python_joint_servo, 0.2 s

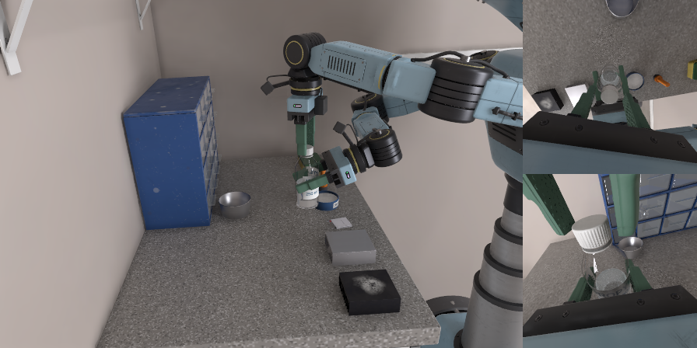R joints 70 16 -86 102 1 -86 -94, 568 -9 113, 94 -1 -35, 0 -100 1, 54. L joints 102 -4 -88 42 -83 99 -158, 553 -9 204, 0 0 -100, -43 -90 0, 50. Torso joints 266. Camera 674 829 523, -2 -91 -42, -100 4 -5
right.servo_j([1.217, 0.285, -1.506, 1.783, 0.022, -1.509, -1.647])
right.gripper.move(0.054)
left.servo_j([1.777, -0.071, -1.541, 0.740, -1.441, 1.733, -2.763])
left.gripper.move(0.050)
torso.move(0.266)

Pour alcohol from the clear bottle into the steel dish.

right.servo_j([1.217, 0.285, -1.506, 1.784, 0.022, -1.509, -1.647])
right.gripper.move(0.044)
left.servo_j([1.773, -0.066, -1.542, 0.752, -1.442, 1.728, -2.757])
